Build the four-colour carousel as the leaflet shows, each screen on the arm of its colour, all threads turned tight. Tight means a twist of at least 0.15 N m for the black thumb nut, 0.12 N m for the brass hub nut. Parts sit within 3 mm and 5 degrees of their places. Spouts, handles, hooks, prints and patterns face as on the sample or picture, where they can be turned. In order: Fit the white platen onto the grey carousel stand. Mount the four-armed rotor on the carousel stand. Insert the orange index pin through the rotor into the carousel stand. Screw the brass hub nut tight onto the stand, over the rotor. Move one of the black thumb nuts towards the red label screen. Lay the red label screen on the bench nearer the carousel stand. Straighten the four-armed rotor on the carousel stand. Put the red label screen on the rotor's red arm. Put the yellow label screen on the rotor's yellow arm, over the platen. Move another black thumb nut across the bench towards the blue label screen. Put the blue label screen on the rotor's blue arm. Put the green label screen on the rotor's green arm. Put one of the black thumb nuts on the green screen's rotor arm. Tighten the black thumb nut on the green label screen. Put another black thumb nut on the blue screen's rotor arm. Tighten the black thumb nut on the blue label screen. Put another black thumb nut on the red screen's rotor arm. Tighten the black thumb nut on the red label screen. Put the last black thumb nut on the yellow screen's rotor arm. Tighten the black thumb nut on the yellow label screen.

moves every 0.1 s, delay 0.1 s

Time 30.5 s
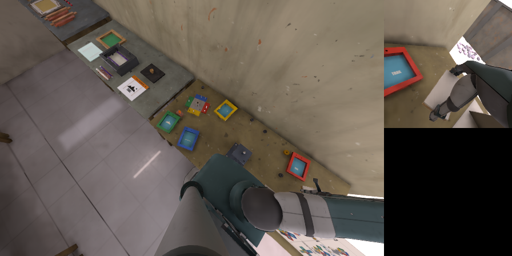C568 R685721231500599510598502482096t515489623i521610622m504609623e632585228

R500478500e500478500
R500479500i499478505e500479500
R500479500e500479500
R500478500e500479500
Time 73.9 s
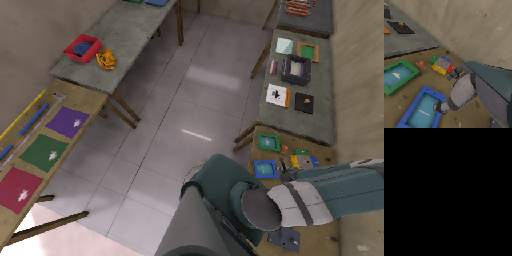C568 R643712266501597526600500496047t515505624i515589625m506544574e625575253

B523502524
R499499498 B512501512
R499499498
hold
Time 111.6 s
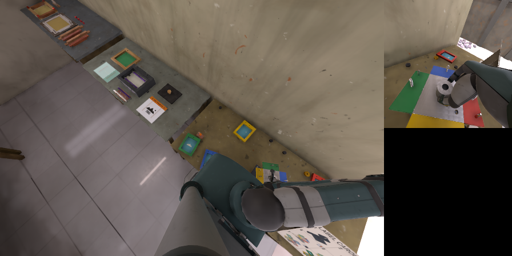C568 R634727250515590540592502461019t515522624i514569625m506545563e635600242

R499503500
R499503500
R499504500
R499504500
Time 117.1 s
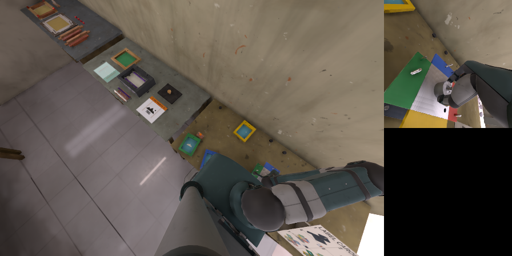C568 R634740252517596476582500557020t515522624i515569625m506545563e634606252

Rt500495500i500505500
Rt500492500i500510500m500499505
Rt500494500i500508500m500498507
Rt500497500i500504500m500498508
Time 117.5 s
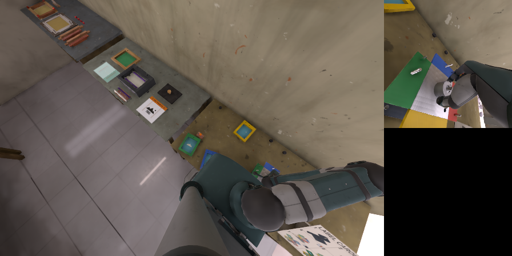C568 R634740251517596476582500557028t515517624i514575626m507544564e634606252

Rm500500506
Ri501500500m500501504
Rm500501503
Rt500501500
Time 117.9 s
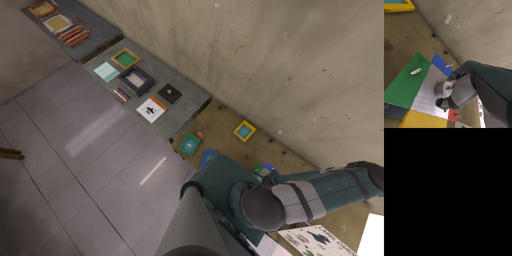C568 R634740251517596476582500557032t515514624i515579626m506543572e634606252

hold
hold
R499489501
R496478503500499499500t501505500i500495500
R484475512502496497500
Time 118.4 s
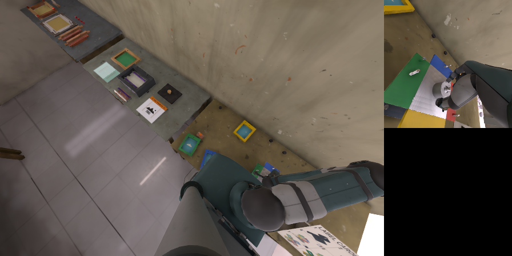C568 R633737252517596477582500558032t515515624i515579626m506543574e634605252

R472477522504493494500t500505500i500495500
R463480529506489492500t500504500i500496500
R459482532507487492500t500502500
R457484533508486493500t501510498i501489498m500500498
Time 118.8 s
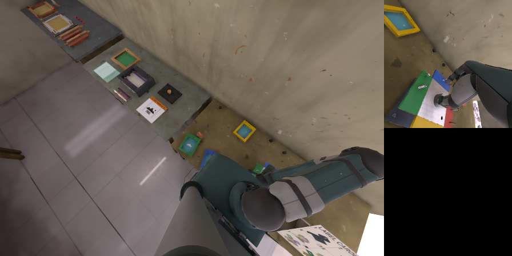C568 R621728261528595485574489567023t515520624i515573626m506543574e631602262

R457485533509484494500t500504499i500495499m499500500
R458486534509483495500t500512497i501488497m500500498
R459488534509483496500t499496501i499505501m500500501
R461492536509482499500
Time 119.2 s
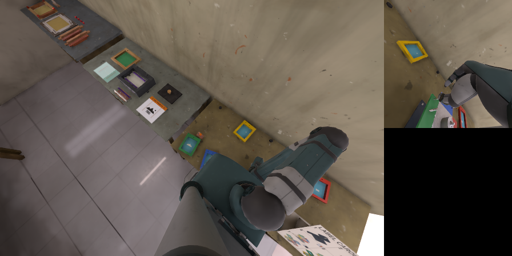C568 R604721276537593504555475580010t516529623i516563624m506543573e620610283

R462495537508482501500
R462498538506482502500
R460500538504481504500
R457500536502482505500
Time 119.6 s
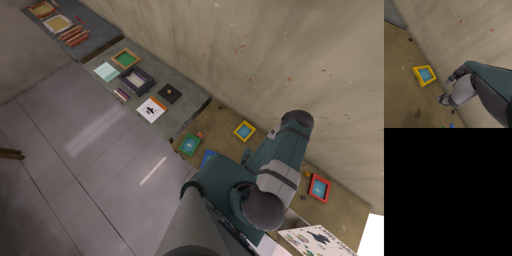C568 R588719292532592523533467588020t515522624i515571625m506543574e600613301

R455501533500482506500
R455505532497483507500
R455508532496484507500
R456513531494485506500
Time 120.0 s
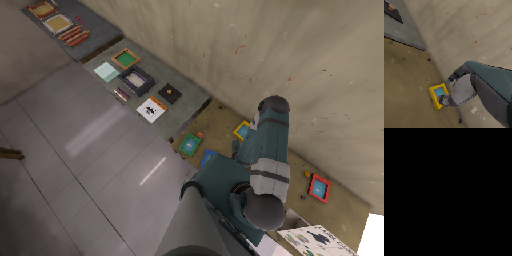C568 R569721306517595527512471595020t515522624i515571625m506543574e577607313

R456517531493486505500
R457519530493488505500
R456521528493489504500
R456524526492489503500
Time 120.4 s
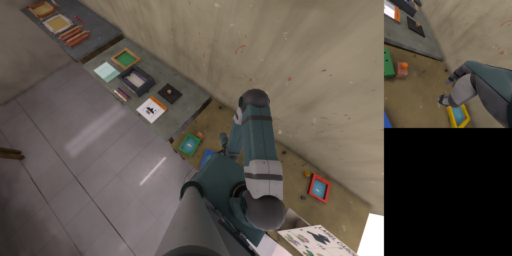C568 R550729319506598520495481598020t515522624i515571625m506543574e556601316

R456526525492490502500
R457527523492491502500
R457527522493491501500
R460525520493492501500
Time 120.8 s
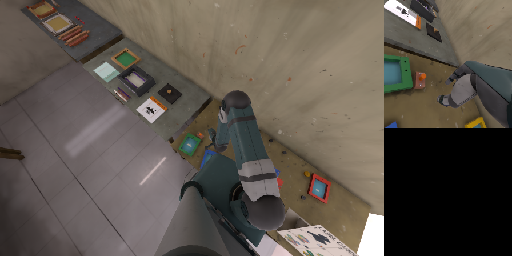C568 R530742330501600507479493598020t515522624i515571625m506543574e536604315

R466521517494494501500
R475516512496496501500
R484510508498498500500
R492504503499499500500
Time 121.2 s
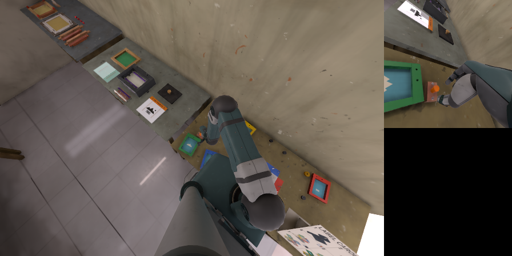C568 R519749336500600501473499596020t515522624i515571625m506543574e530608314

R497501500
hold
R500500500500500500500
hold
R500501500t500501500i500499500
R499507502t501506499i501496499
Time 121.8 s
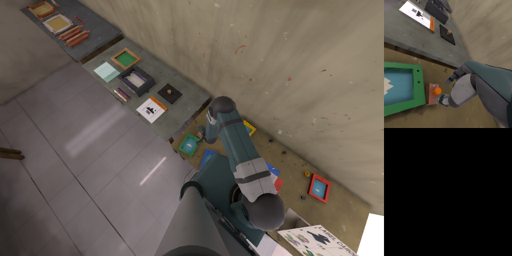C568 R518750336500600500473500596020t515522624i515571625m506543574e528609313

R499514505t500504500i500497500
R499516506t500505499i500496499
R500515504t501508499i501492499m500500497
R500513501t500501500i500499500m500501500
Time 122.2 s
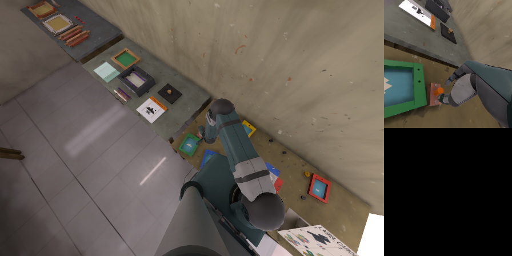C568 R517755338500600500473500596014t515526624i516568625m506543574e528614313

R500512500t500505499i500496499m500500499
R500511500t500495501i499504501m500500502
R500510500
Rt500495501
